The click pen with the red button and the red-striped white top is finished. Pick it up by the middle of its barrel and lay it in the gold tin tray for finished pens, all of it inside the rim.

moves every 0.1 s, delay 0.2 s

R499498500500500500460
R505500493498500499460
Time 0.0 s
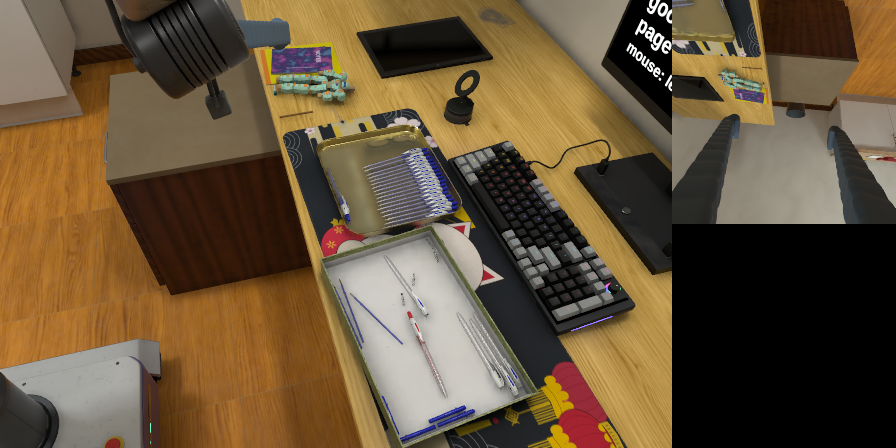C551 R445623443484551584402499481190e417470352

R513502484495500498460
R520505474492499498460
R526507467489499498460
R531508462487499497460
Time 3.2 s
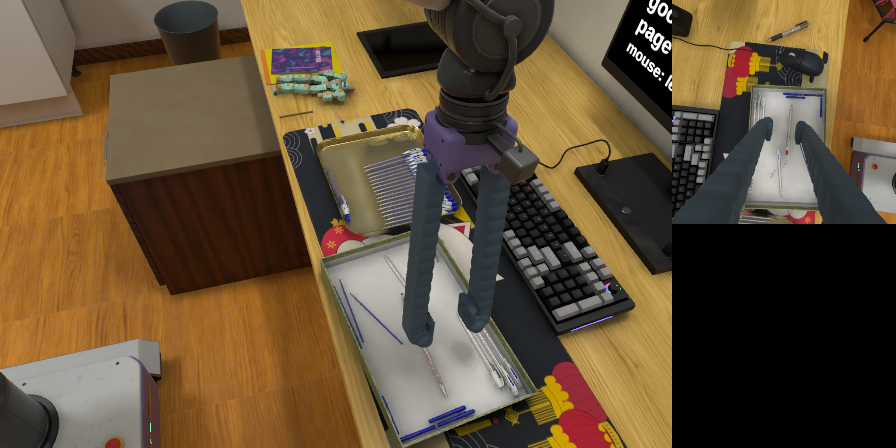C551 R532665335505599483404500472050e439499349

hold
hold
R498497500
R498497500
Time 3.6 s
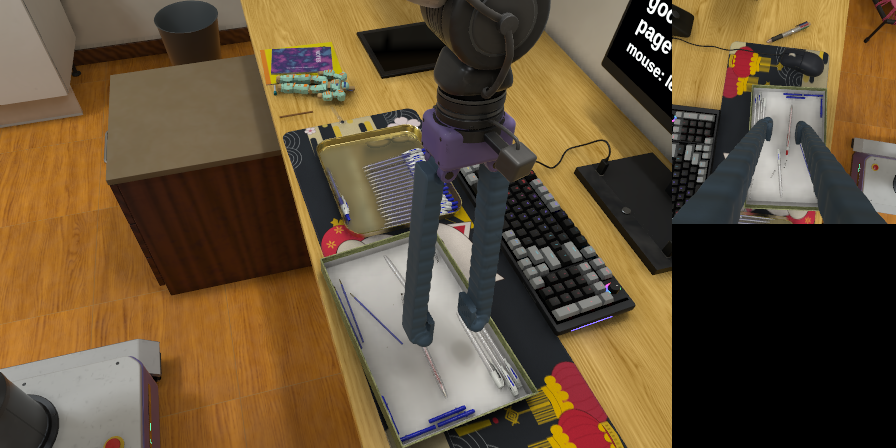C551 R532665335505598483404500472050e438498350

hold
hold
R498500499500500500470
R495505496
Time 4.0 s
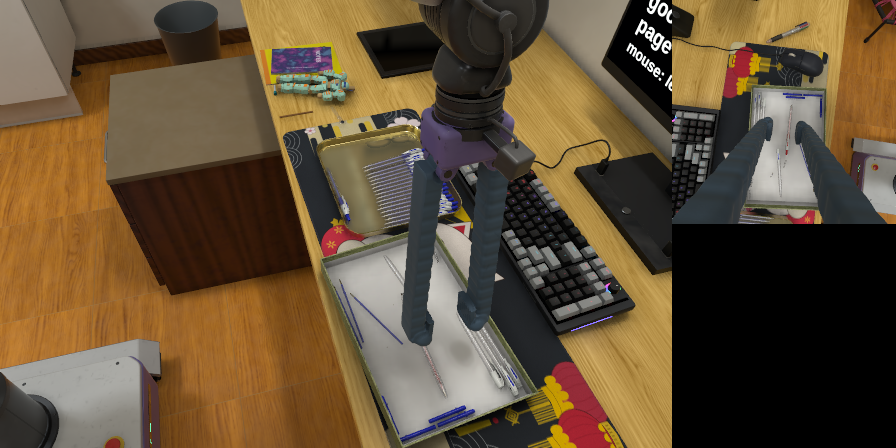C551 R531665335505598483404500472050e438498350

R492512492
R492518492
R494519495
R496520497
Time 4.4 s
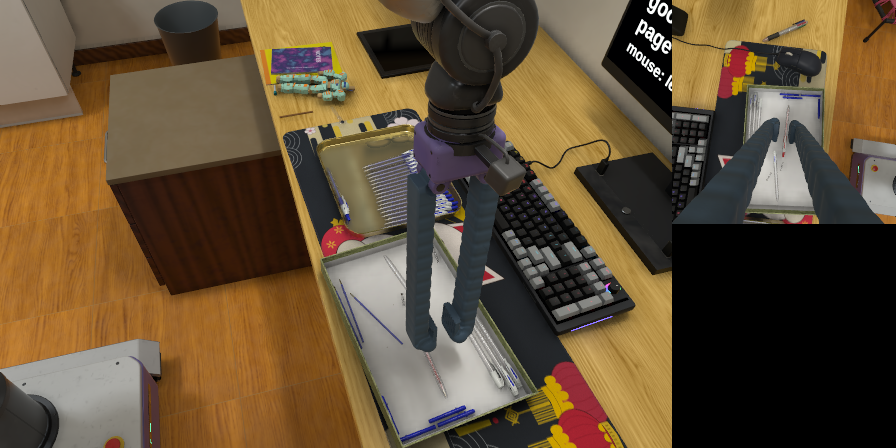C551 R529670332505598483404500472020e439499348

R498519498500499499500
R498517499
R499514500
R499511500
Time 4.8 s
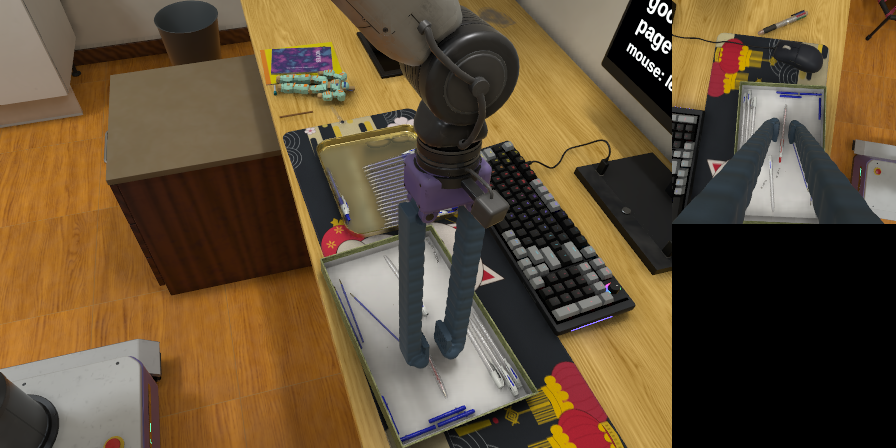C551 R528679332506598483404500471020e441503348

R500509500
R499508500
R499507500
R499508500
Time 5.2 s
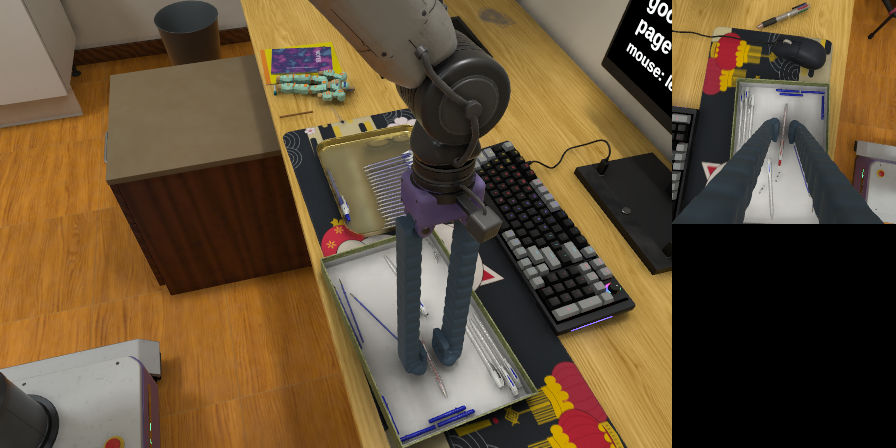C551 R528683332506598483404501471020e442506348

hold
hold
R499507500500500500500
R499506500
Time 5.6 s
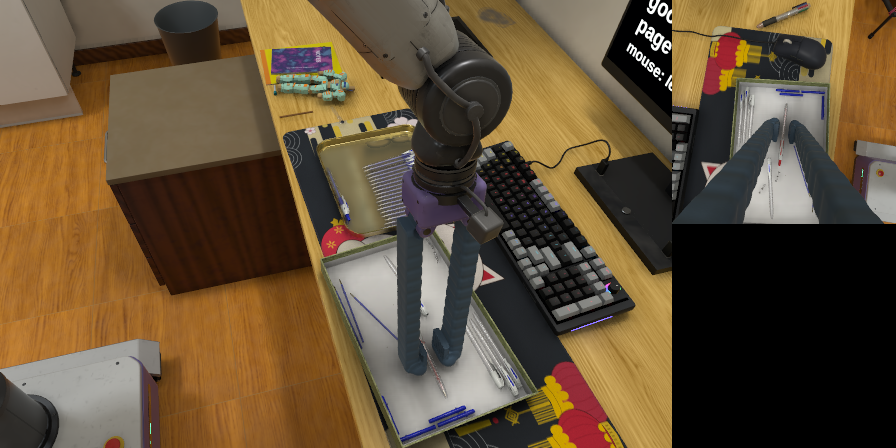C551 R528683332505598483404500471020e443507348

hold
hold
R499507500500500500490
R499507500500500500490
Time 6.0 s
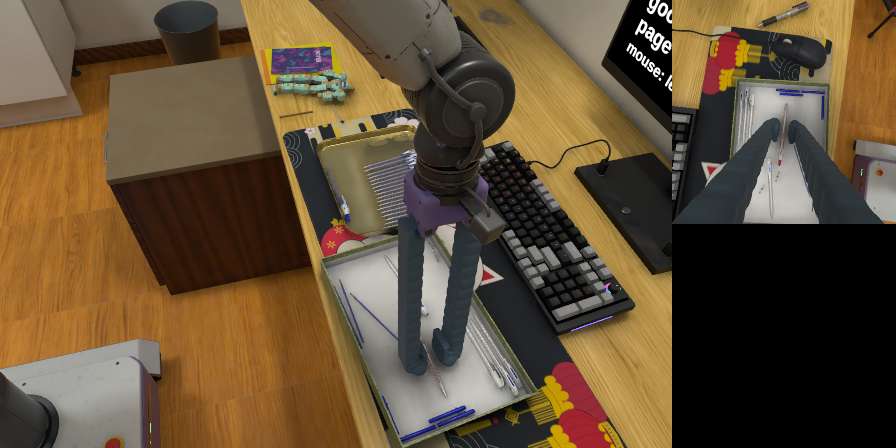C551 R528683332505599484404500471020e443507347

R499507500499500499490
R498506500
R499506500500500500500
R499506500501500500490
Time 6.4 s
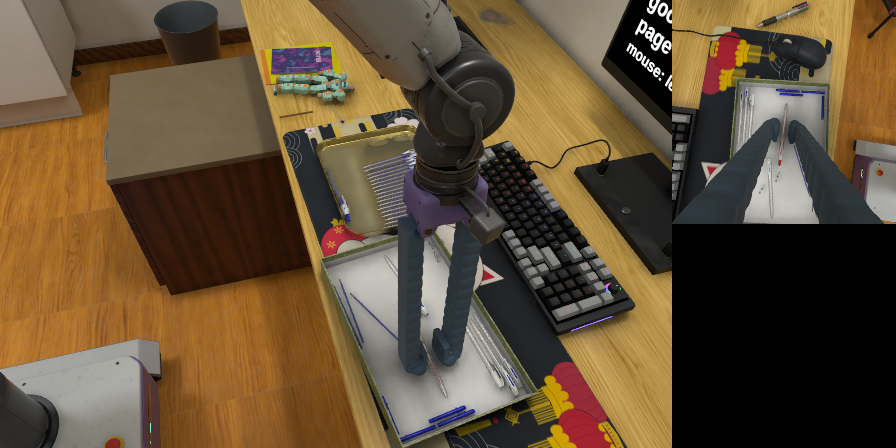C551 R528683332505598483404500471020e443507348

R501506500500501500494
R500506500499501499495
R501506500500500499500
hold
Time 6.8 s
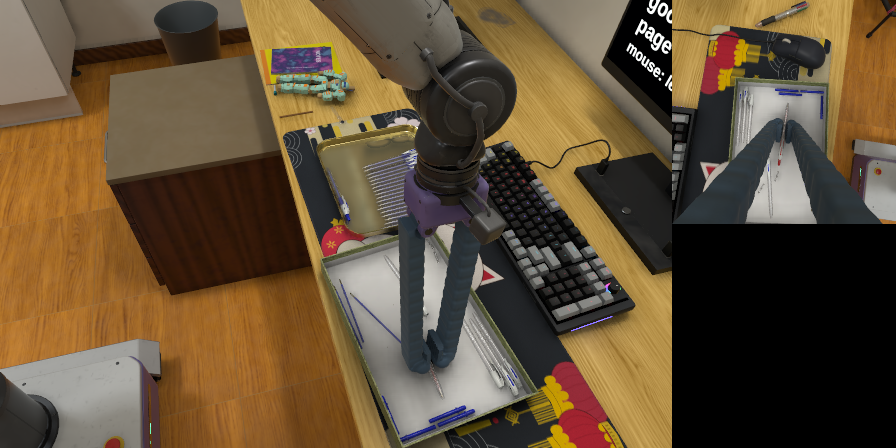C551 R528683332504599483404499471005e443507348

hold
R500501500
R500494500
R500483500499500499500
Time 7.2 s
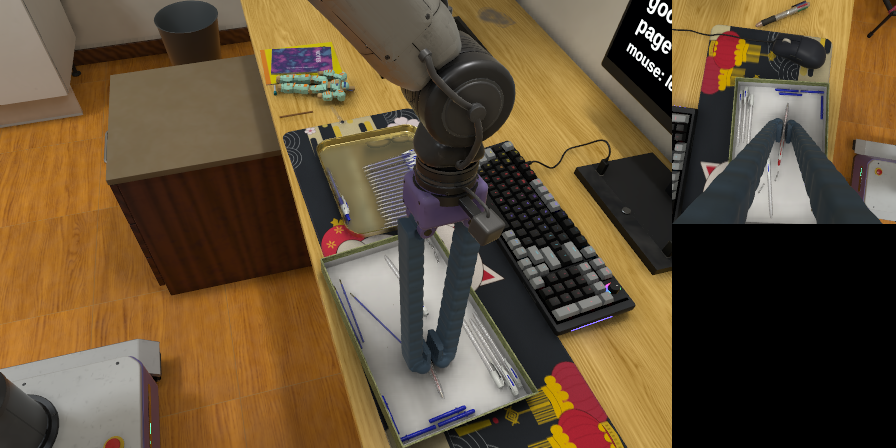C551 R528683332504599484404500471005e443507347

R499471501499499499500
R497464508498496499500
R497463518496493499500
R495469531494489499500
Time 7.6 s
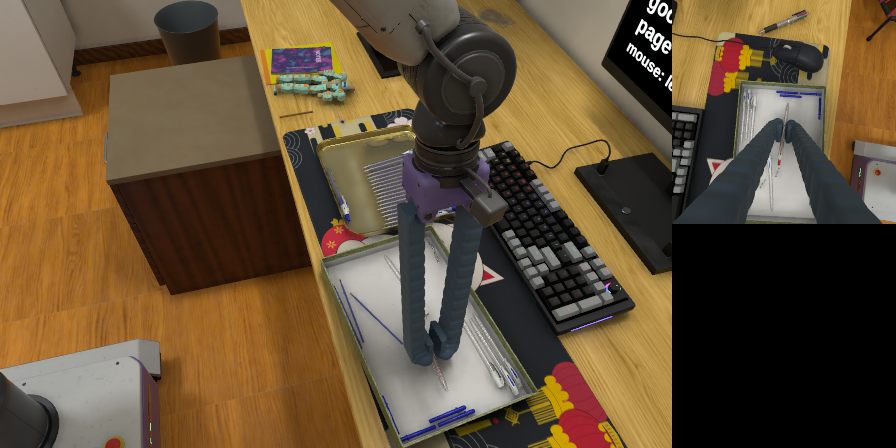C551 R528675332506598483405500470005e440502348

R493476539493485498500
R493484544493483497500
R493489546494483497500
R492494547495483497500
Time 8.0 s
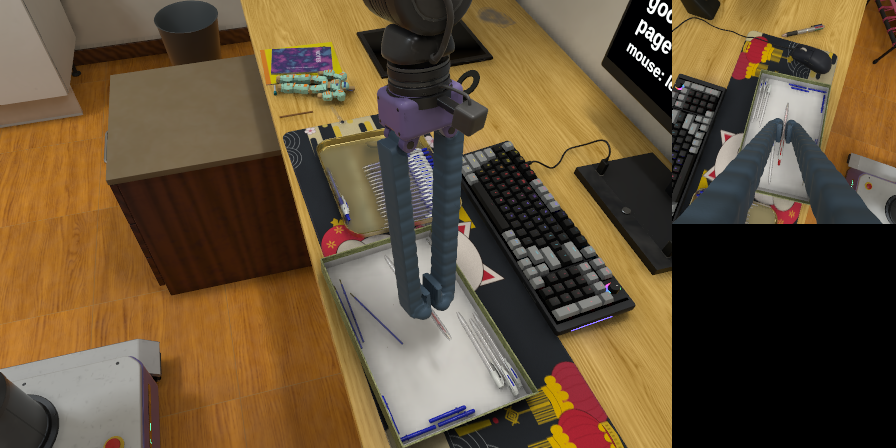C551 R525664348514596476414500450005e431489362

R492496549496483497500
R491497550498482498500
R491499550499482498500
R491499550499482498500
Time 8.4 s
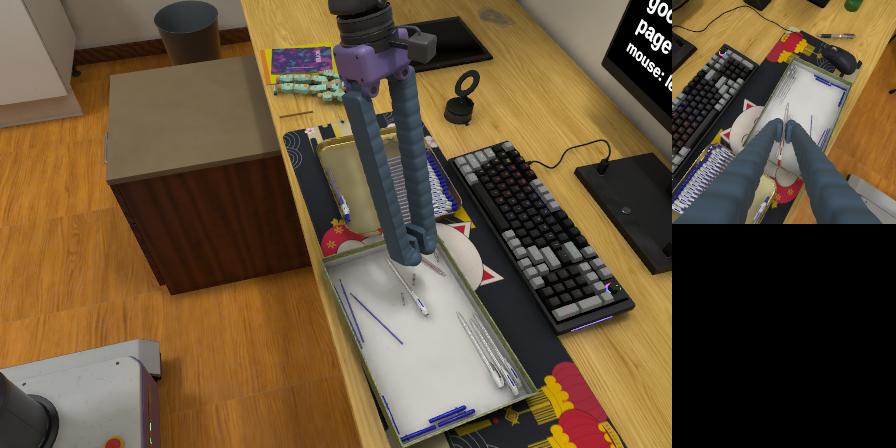C551 R522662369525593474429499429005e425484376

R490498551500481499500
R491498551501481501500
R491499551502482502500
R490499551502482503500
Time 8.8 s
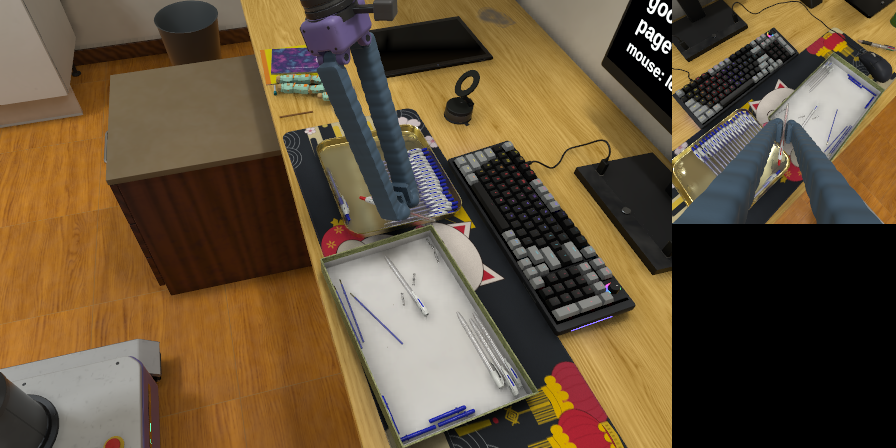C551 R519662390533592481451499413005e419482386

R490498549502482504500
R491498547503482505500
R491500545503483505500
R490501543502484506500
